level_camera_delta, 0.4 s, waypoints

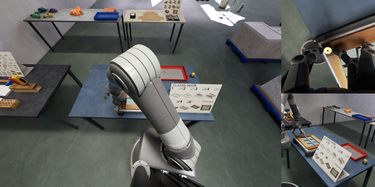R -168 758 362, 0 100 0, 42 0 91, 30, tips 0 -28 176, 30 110 169, 0 25 178, -30 104 171. Base. Head 11 57. Camera 1679, 0 84 54, 100 0 0

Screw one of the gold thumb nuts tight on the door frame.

R500500500499399500502t500499500i500512491m500501500r500521486 B500500500 E500500
